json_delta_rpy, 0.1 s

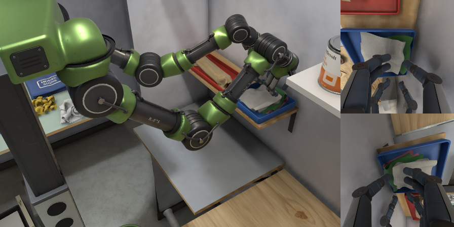R 727 -236 1289, 16 16 -97, -98 16 -13, 26, tips 0 -22 146, 12 21 147, -12 21 146. L 734 -148 1289, 13 -22 -97, 99 -6 15, 26, tips 0 22 146, 12 -22 147, -12 -21 147. Base. Camera -50 -884 1997, 35 68 -64, 86 -50 -7

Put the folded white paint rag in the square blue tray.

{"right": {"position": {"x": -4.0, "y": -2.5, "z": 7.0}, "rotation": {"roll": -0.3, "pitch": -0.2, "yaw": -0.1}}, "left": {"position": {"x": -3.0, "y": 3.1, "z": 7.6}, "rotation": {"roll": 0.2, "pitch": -0.7, "yaw": 0.0}}}
